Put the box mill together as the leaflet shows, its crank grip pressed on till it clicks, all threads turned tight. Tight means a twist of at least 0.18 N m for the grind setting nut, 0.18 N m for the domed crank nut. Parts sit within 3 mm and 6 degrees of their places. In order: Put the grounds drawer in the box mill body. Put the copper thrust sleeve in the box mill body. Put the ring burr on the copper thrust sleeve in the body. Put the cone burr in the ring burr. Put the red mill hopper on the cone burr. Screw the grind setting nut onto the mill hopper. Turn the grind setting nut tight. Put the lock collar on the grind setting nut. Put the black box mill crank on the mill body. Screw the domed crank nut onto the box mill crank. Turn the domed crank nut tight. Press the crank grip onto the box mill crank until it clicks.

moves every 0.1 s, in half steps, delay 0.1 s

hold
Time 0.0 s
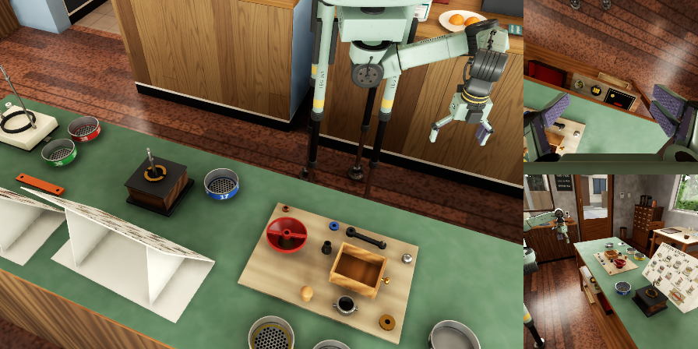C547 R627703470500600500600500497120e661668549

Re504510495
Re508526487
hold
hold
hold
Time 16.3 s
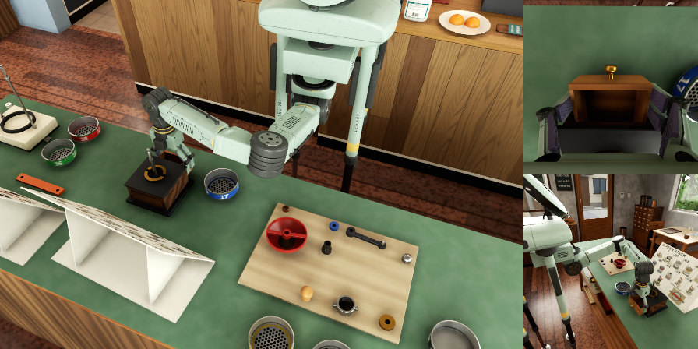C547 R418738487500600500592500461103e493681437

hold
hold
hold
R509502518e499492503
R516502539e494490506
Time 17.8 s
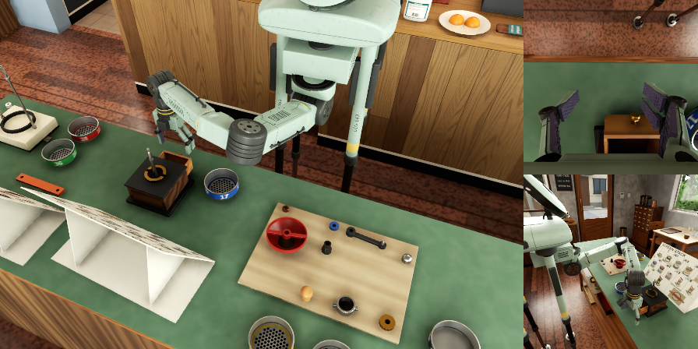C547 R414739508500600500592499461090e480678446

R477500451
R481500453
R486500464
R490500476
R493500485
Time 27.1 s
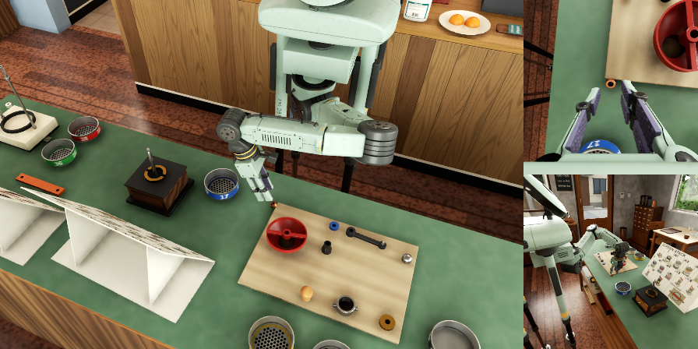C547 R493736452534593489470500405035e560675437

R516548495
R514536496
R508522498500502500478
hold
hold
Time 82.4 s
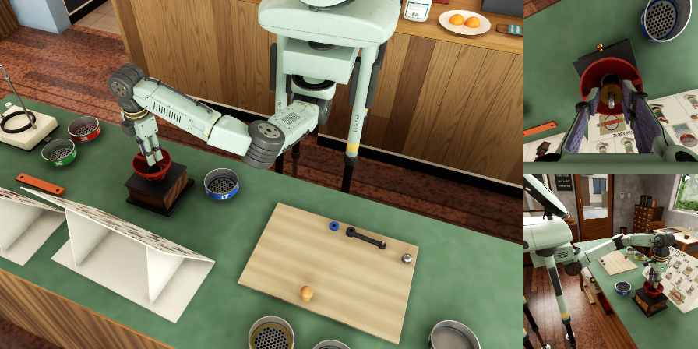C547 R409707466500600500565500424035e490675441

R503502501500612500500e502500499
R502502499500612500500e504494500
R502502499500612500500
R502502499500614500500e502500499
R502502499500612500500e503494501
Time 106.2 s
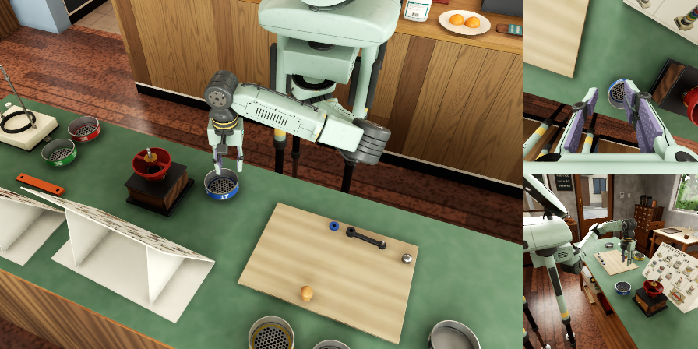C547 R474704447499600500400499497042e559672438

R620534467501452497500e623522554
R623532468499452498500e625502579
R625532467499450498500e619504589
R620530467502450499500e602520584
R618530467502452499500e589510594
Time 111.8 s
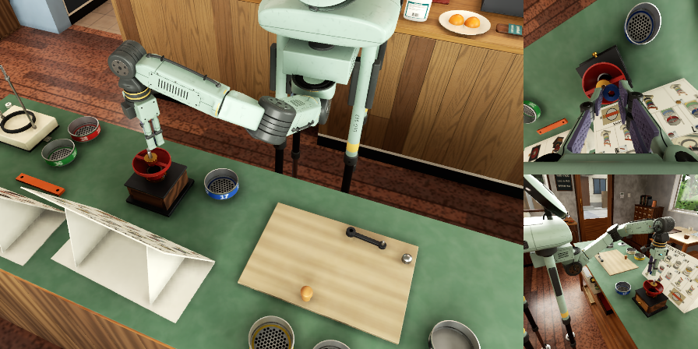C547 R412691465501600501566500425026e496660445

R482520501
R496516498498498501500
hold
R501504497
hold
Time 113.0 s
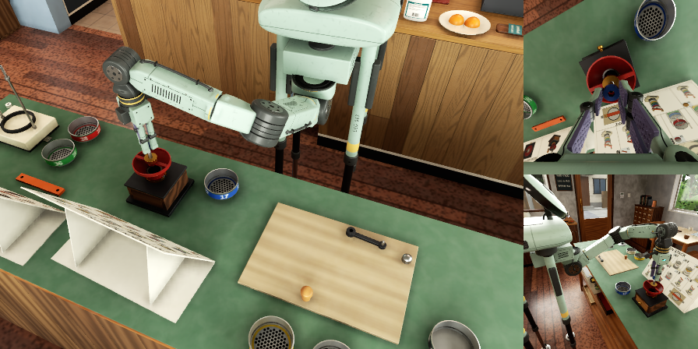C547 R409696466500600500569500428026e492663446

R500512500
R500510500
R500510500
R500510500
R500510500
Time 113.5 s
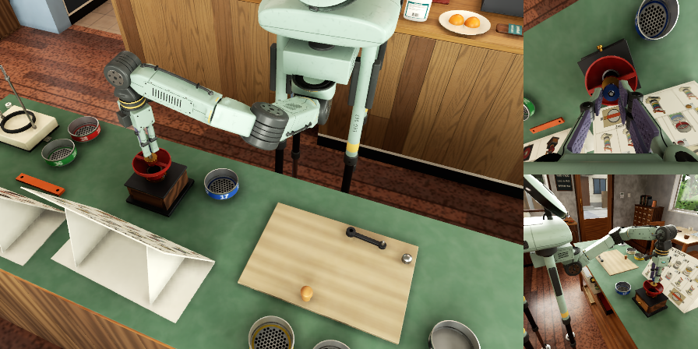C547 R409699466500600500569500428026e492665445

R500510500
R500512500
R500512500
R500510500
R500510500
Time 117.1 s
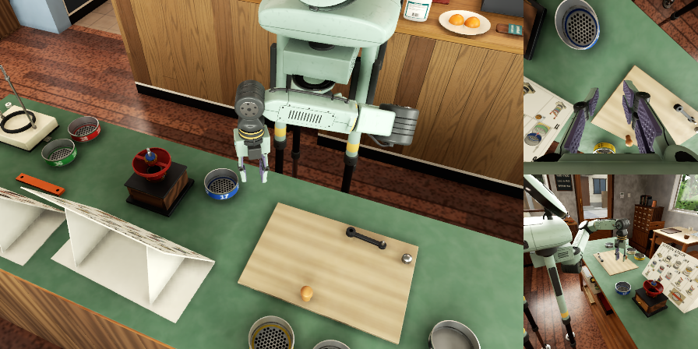C547 R487706442499600499597501523040e575668448

R628530460502452499500e596534575
R629532462501450497500e588534580
R629530462501450497500e577532582
R624530463499454498500e561506594
R623530464499454498500e549490597
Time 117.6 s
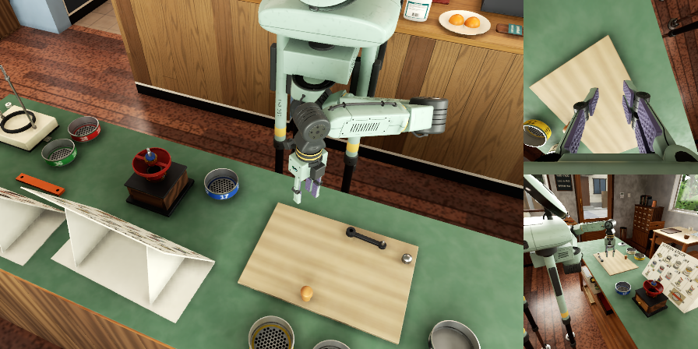C547 R522714432499600500577500564040e601677469

R618528467499456498500e537504578
R604530470500462500500e528518555
R571534478499474498500
R537534487499486498500
R515528493
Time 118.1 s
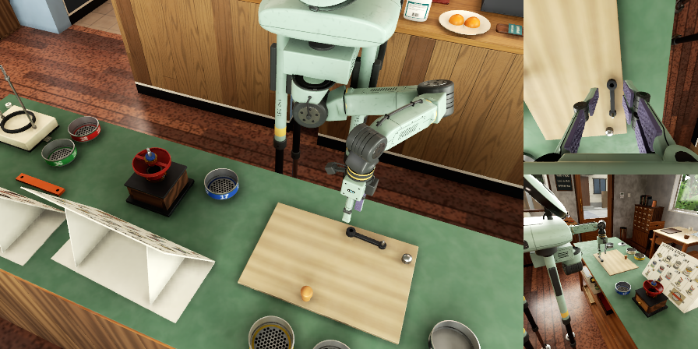C547 R550723424499600500549500587040e611681489

R505516497
R502506499
R500502500
hold
hold
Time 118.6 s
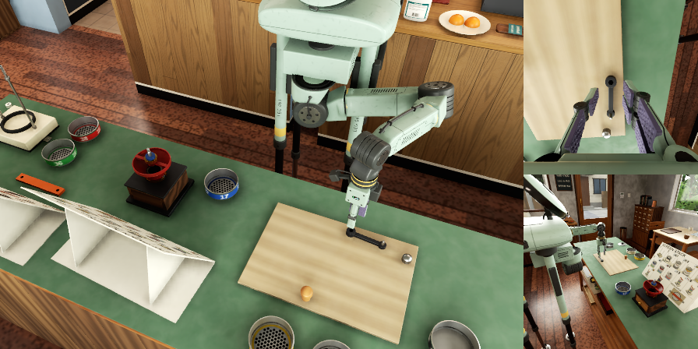C547 R552727423500600500547500588040e612682489

R500524500
R500548500
R500564500
R500564500e505524501
R501548502e503518501
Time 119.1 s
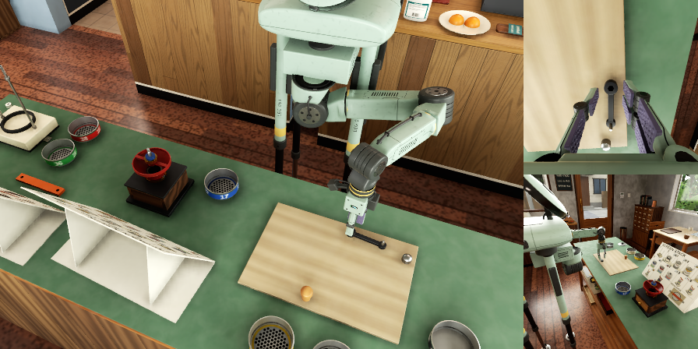C547 R552739423500600500548500588040e613688489

R501530502500500500472e504514502
R500514500
hold
hold
hold
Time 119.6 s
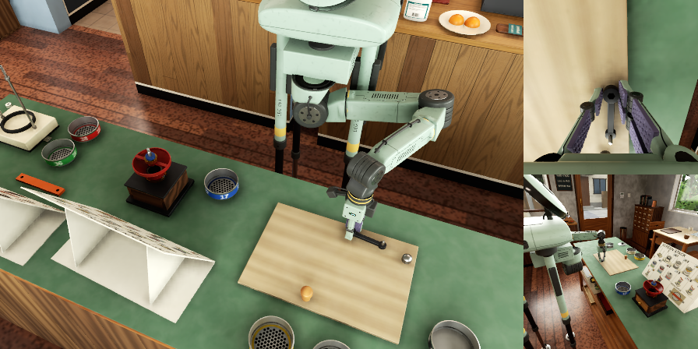C547 R552743423500600500547500588025e614689489

hold
hold
hold
R500474500
R498446501
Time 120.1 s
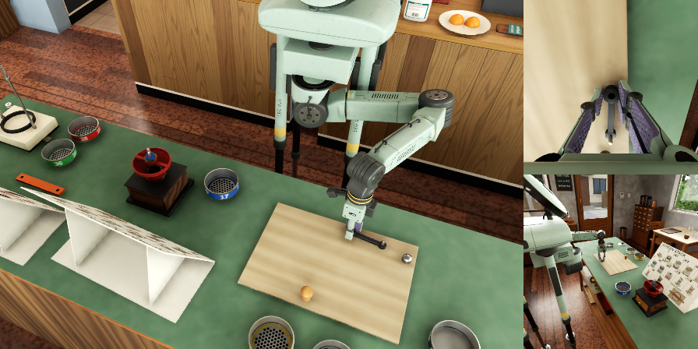C547 R552742423500600500548500588024e614690489

R492414502499504498500
R480392505501512497500e482442490
R446402516502534499500e475448471
R410424526502556499500e469464449
R387450533500568500500e461476430
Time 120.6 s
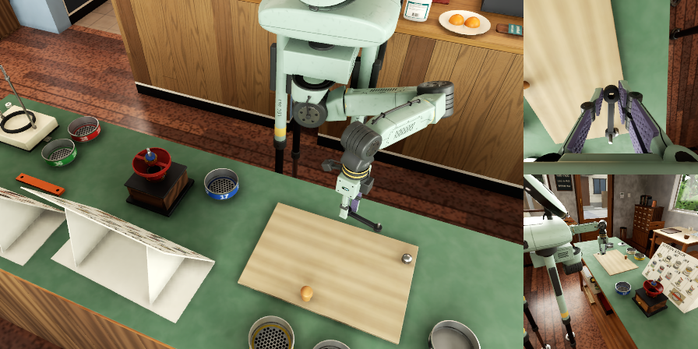C547 R544719426500600500562500578024e610679486

R374462538500576500500e451482418
R369470539500578500500e441484409
R373472537501578502500e428484408
R373472537501578502500e417482408
R369470539501578502500e403482409
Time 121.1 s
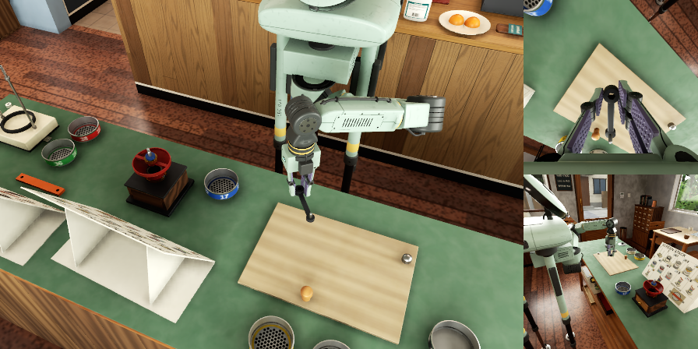C547 R507708437500600500599500512024e590672459

R374470538500576500500e394482417
R371470538501578502500e383486421
R374472536501576502500e378486433
R373472537499578503500e371486444
R376472537498576501500e367490456
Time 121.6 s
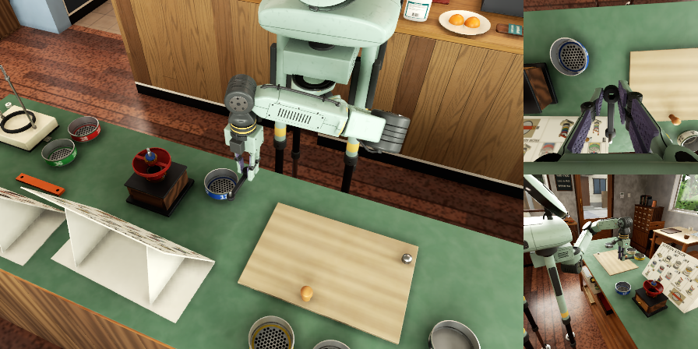C547 R473700447501600500582500443024e558667440

R373470537498576501500e359492468
R374470536499576503500e360494481
R371470538499578503500e358496492
R374474536499576503500e360498505
R371474538499578503500e359500517
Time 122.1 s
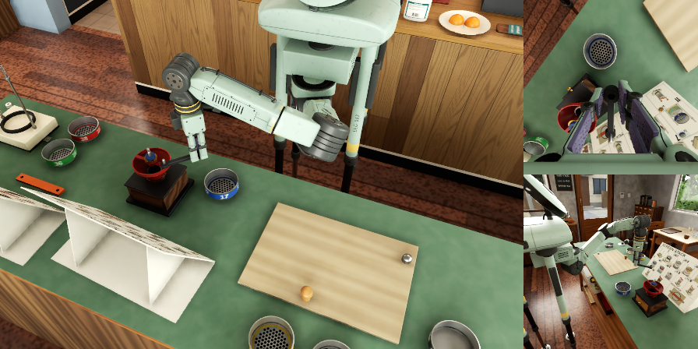C547 R439692457501600500525500403024e520665436

R370484536499578503500e363506529
R380498533498570501500e379510535
R406508526499556503500e408512530
R431516518499542503500e438514521
R460520508498524504500
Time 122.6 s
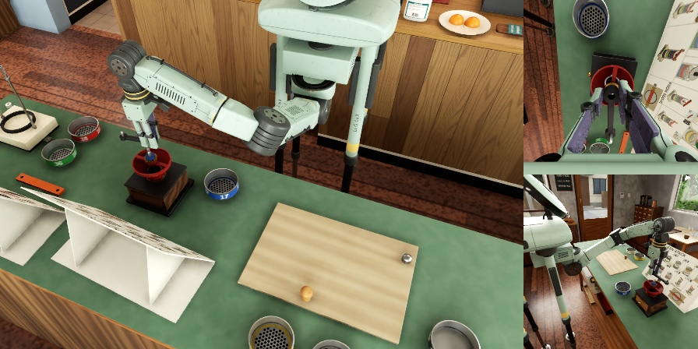C547 R411692466501600501466501406024e490668444

R484520500
R497512499
R501506497500500500500
R501504497
hold
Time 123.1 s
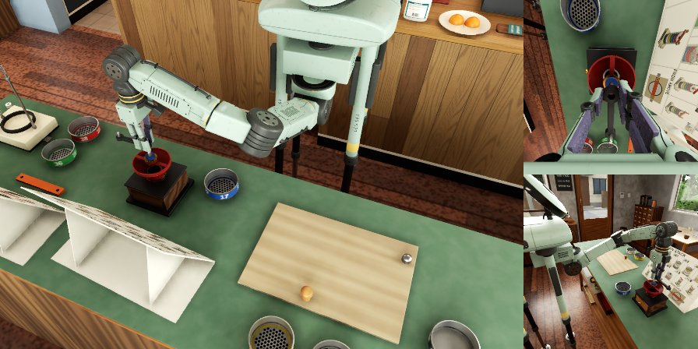C547 R409695466500600500463500407024e489669444

R500500500
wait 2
R500504500
R500508500501498502500
R500510500
R502510499
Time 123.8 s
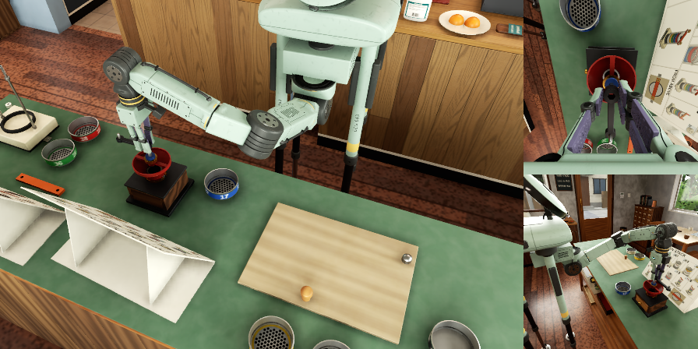C547 R409696466500600500464500407024e489670443

R502510499
R500510500
R500510500
R500510500
R500510500
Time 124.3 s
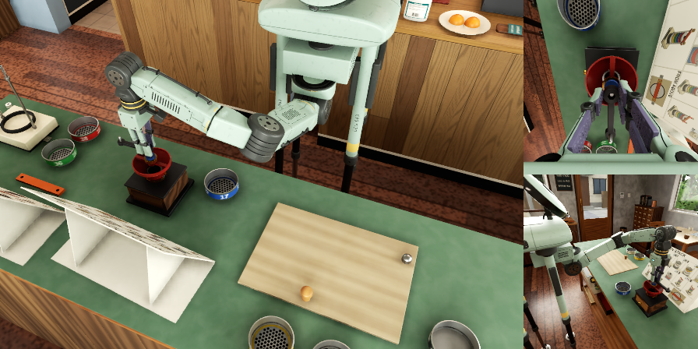C547 R409699466500600500464500407024e490672442

R500512500
R500512500
R500510500
R500510500
R500510500
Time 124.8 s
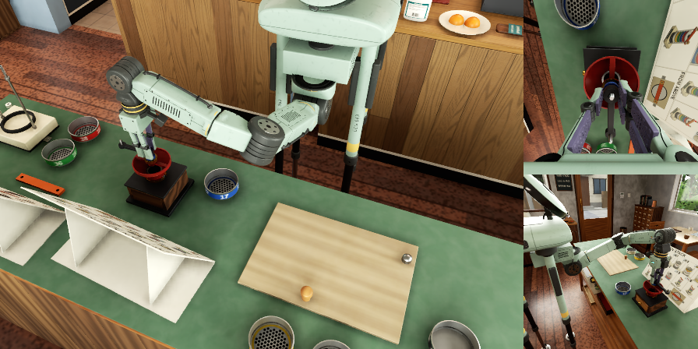C547 R409703466500600500464500407024e490674441

hold
hold
R500502500500500500511
hold
hold
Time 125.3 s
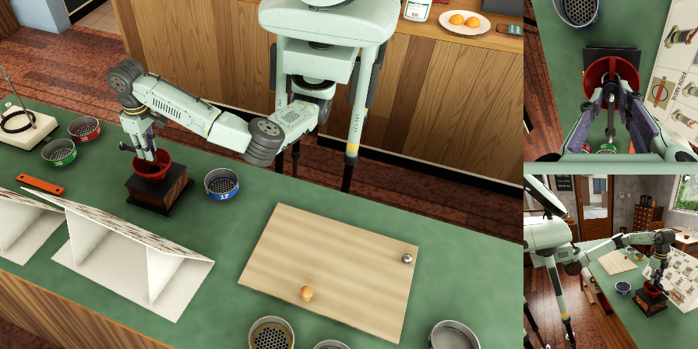C547 R409703466500600500464500407030e490674441

hold
hold
hold
R500476500e501480509
R506454499
R530440491500494500500
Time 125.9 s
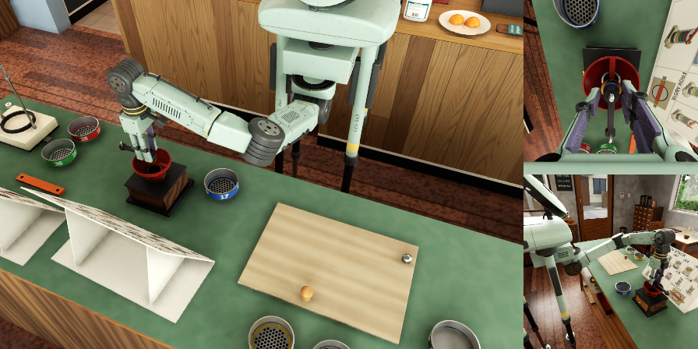C547 R409700466500600500464500407035e490671443

R558446479500486500505
R591466464500478500500e581484472
R614490457502474499500e610498462
R622504455502472499500e621506465
R624510454501472497500e636490481
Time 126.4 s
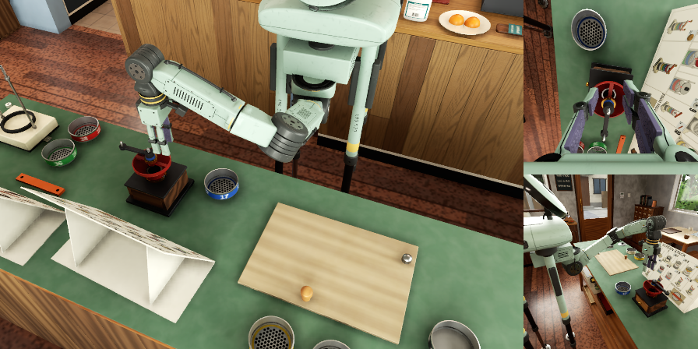C547 R427691459499600500477500403040e506668437

R623516456501472497500e639490494
R623520456501472497500e632508498
R622524455502474499500e628522503
R622526455502472499500e638504524
R623526456501472497500e637502537
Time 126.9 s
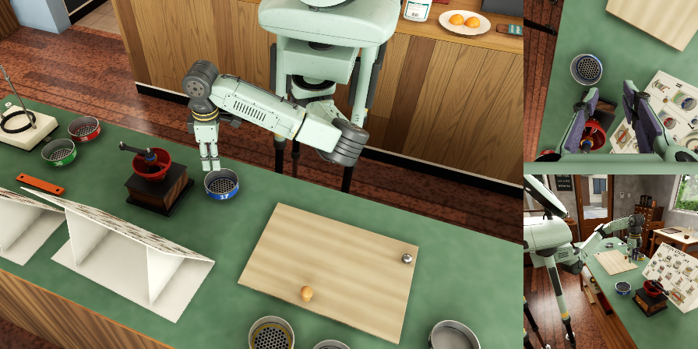C547 R463696446499600500505500400040e550670436

R623524456501472497500e625512541
R620524456500472500500e620506556
R624526454500472500500e615512564
R625524455501472497500e604514568
R622524455501472497500e594504579
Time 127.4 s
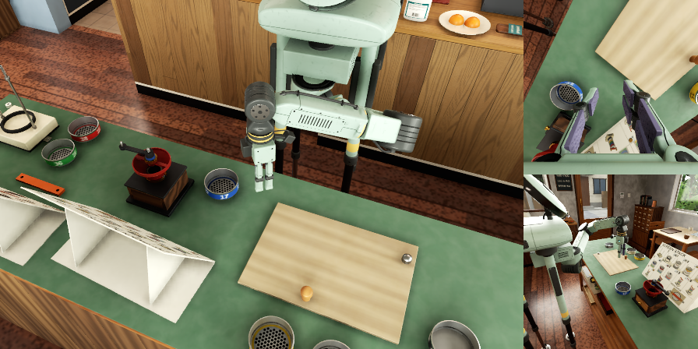C547 R492702435499600500529500404040e577672448

R618524455499474498500e582510574
R620524456500472500500e573506580
R620526456500472500500e562502580
R622524455499472498500e551510570
R622524455499472498500e544522558
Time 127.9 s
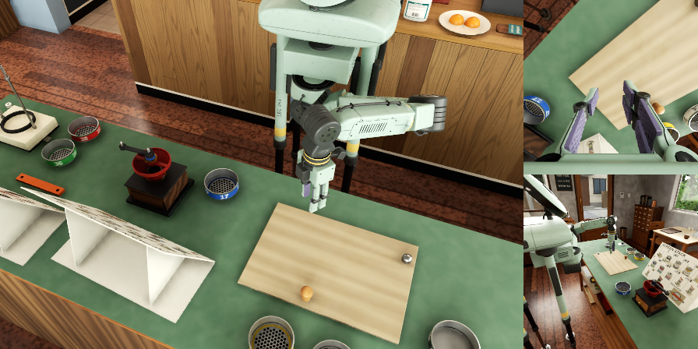C547 R528710422499600500554501416040e602675472

R620526456501472497500e533496562
R619524457499474498500e522486557
R620522456499472498500e520504541
R620524456499472498500e518520526
R616526456499474498500e514522515
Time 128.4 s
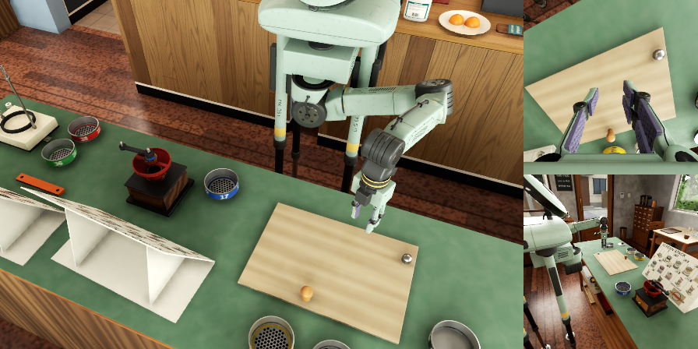C547 R558715411499600500572501431040e608676483

R606526459499476498500e510518508
R595528464499478498500e507516503
R563530476499486498500e505516501
R531530486499494498500e504516500
R512524493
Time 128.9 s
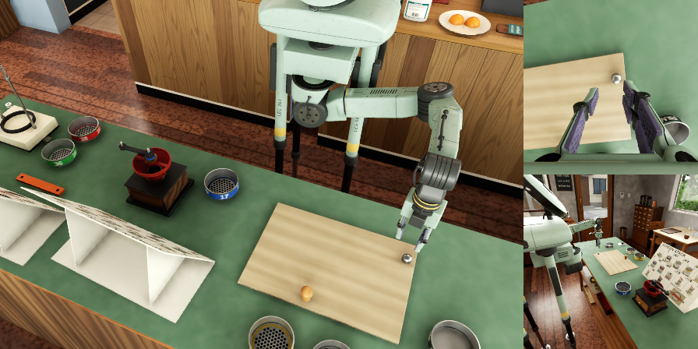C547 R585724402499600500585501448040e611682486

R502516496
hold
R499502498
hold
hold
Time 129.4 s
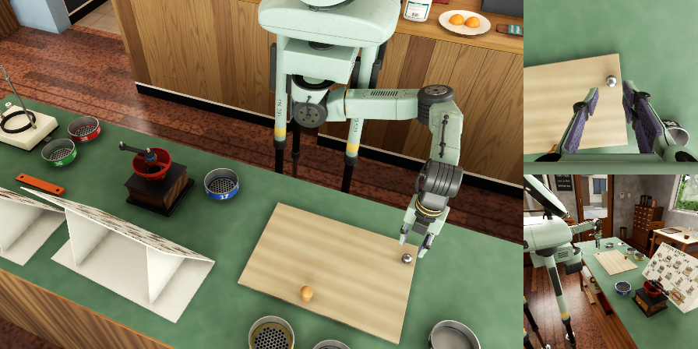C547 R586727401500600500585500448040e611683486

R500524500
R501548502
R503564501e509528507
R502566499e507526503
R500550500
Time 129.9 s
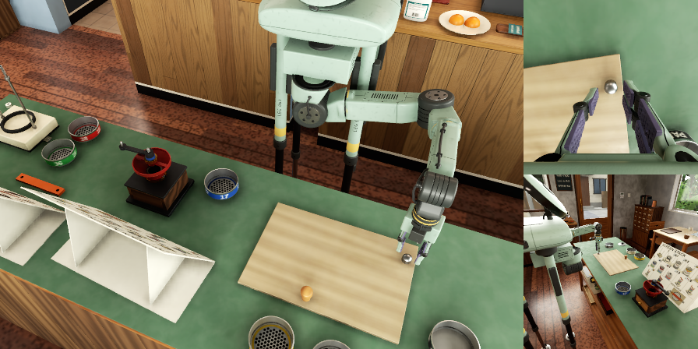C547 R586739401500600500585500448040e613689486

R501528502500500500472
R499512503
R500504500
hold
hold
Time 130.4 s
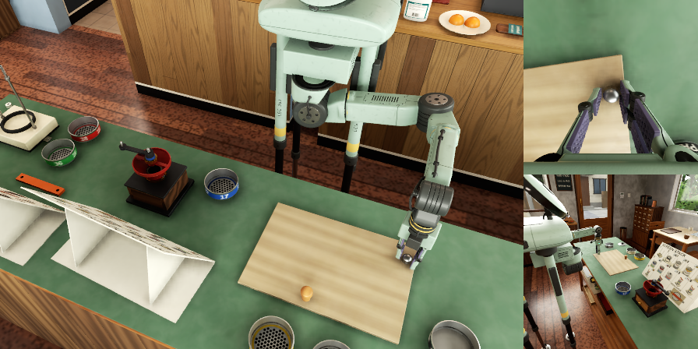C547 R586743401500600500585500448026e613691487

hold
hold
hold
hold
hold
R500476500
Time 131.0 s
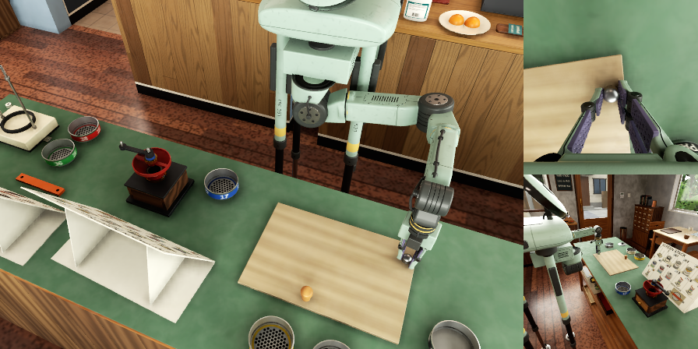C547 R586743401500600500585500448024e613691487

R498450501
R494414501500498500500e490456499
R483396506500496500500e485442498
R449404519500488500500e485446498
R414428531500480500500e485452498
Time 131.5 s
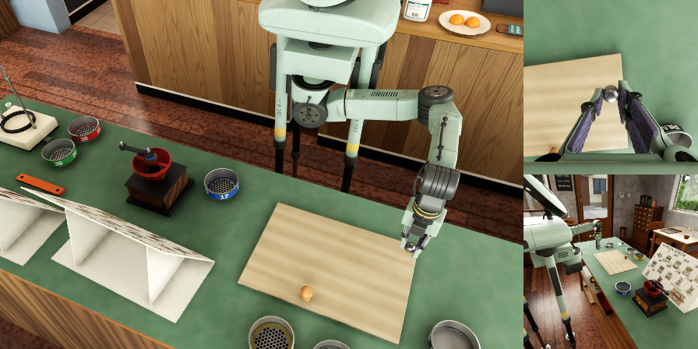C547 R585726402500600500586500449024e611683486

R390452538500474500500e484456496
R379468543501472502500e480460491
R375478545501470502500e477460486
R375480545501470502500e478476471
R373478546501470502500e476490456
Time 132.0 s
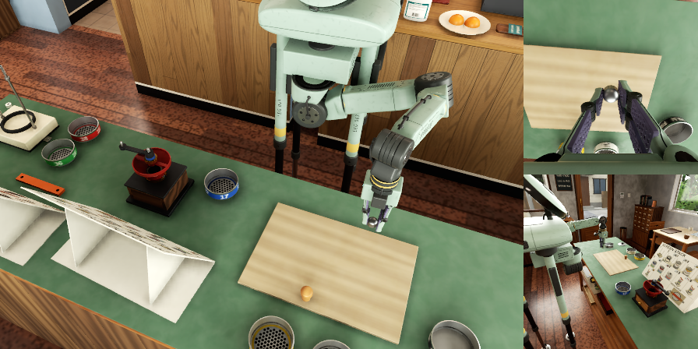C547 R557713412501600499595499470024e606671485

R373480546502470503500e472502442
R375480545501470502500e462486444
R377480544501470502500e453480442
R375478545501470502500e444476438
R373478546501470502500e435478431
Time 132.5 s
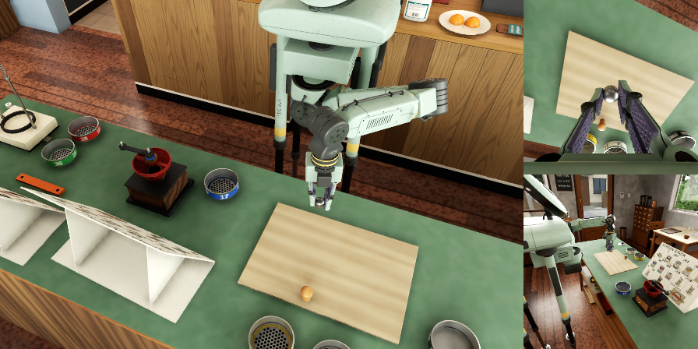C547 R520707425501600499600499500024e594665468

R375478545501470502500e427488425
R373478546501470502500e417496419
R377478544501472502500e407500423
R373476546499470503500e395500426
R375478545499470503500e390492440
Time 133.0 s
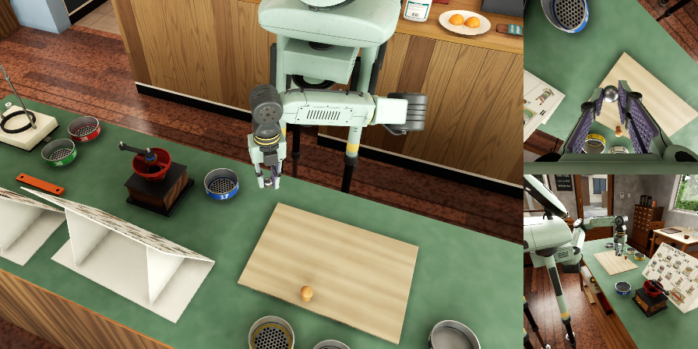C547 R490701436501600500597499525024e575662452

R375478545501470502500e380492448
R379480543501472502500e375498456
R377478544499470503500e373490471
R380478544498470501500e372490486
R376478546498470501500e373484502
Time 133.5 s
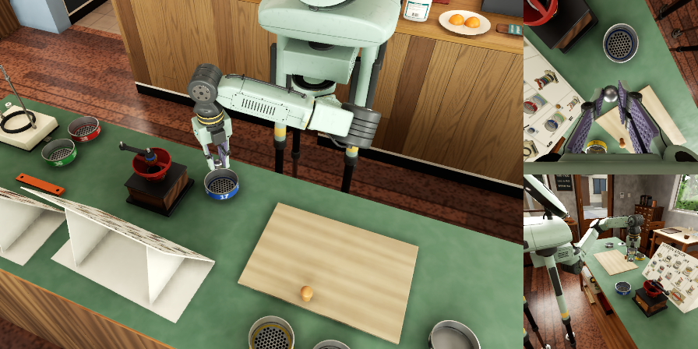C547 R457695448501600500586499550024e543660439

R376480542499472503500e371492507
R376482542499472503500e372496516
R379492543499472503500
R386500540499472503500
R411508530499478503500
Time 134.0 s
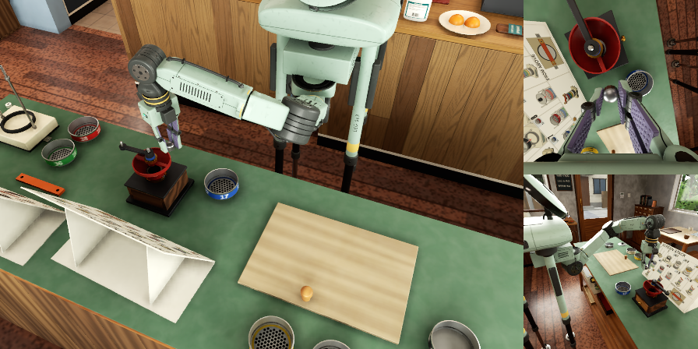C547 R421690462501600500568499573024e502657445

R437516519499484503500
R466520509
R487518501
R497512499
R499508498
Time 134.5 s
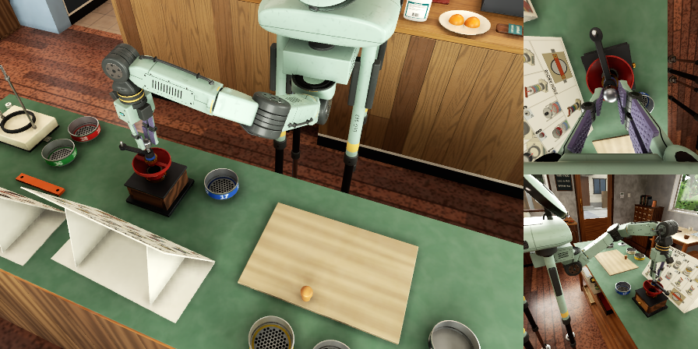C547 R409694466500600500561500580024e494659448

hold
hold
hold
R502502499
R500506500
R500508500500498500500
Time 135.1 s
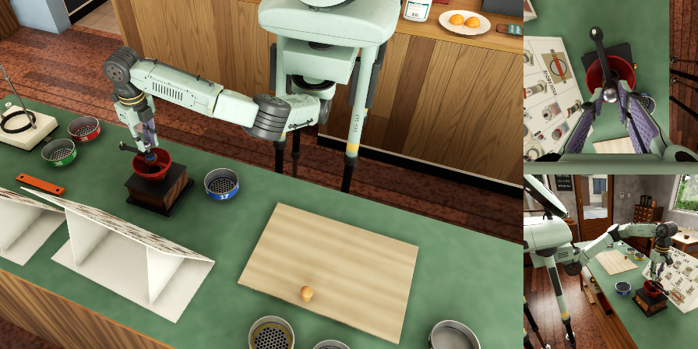C547 R409696466500600500561500580024e494660447

R500508500
R500510500
R500510500e503498501
R500510500
R500508500
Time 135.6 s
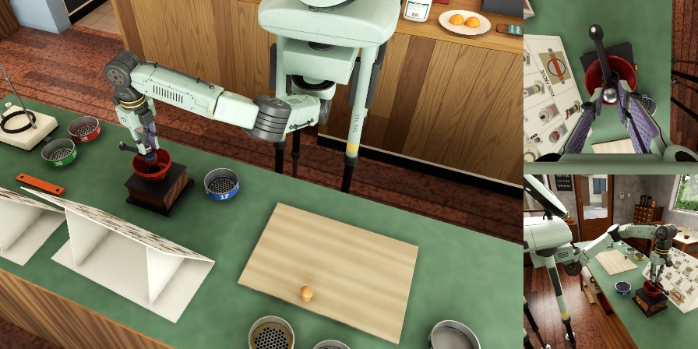C547 R409698466500600500560500580024e494660447

R500506500
R500500500
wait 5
R500500500500546500500
R500500500500592500500
R500500500500612500500e489526490
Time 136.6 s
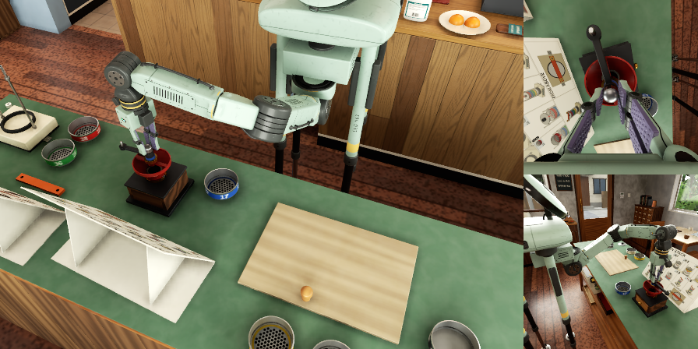C547 R409698466500600500569500572024e494661446

R500500500500610500500
R500500500500612500500
R500500500500610500500e490524492
R500500500500612500500
R500500500498610501500
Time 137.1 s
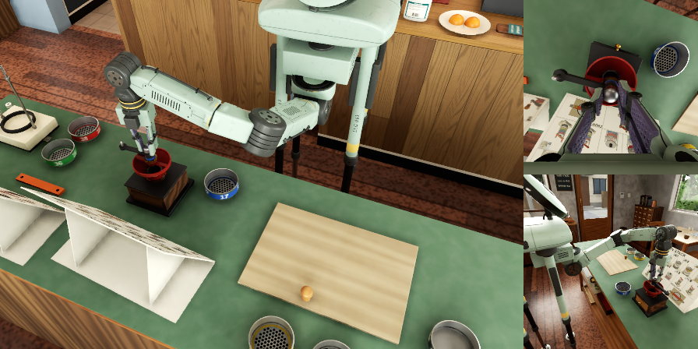C547 R409699466500600500594500467024e490670443

R500500500500610500500e491520496
R500500500500612500500e503498501
R500500500500614500500e504498500
R500500500500612500500e500502500
R500500500500612500500e503496501
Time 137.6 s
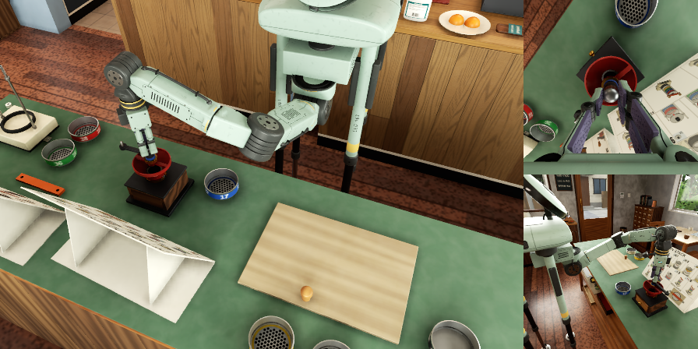C547 R409699466500600500530500405024e489672443

R500500500500612500500e502500499
R500500500500612500500e499506498
R500500500500614500500e503498501
R500500500500610500500e502500499
R500500500500612500500e502498499
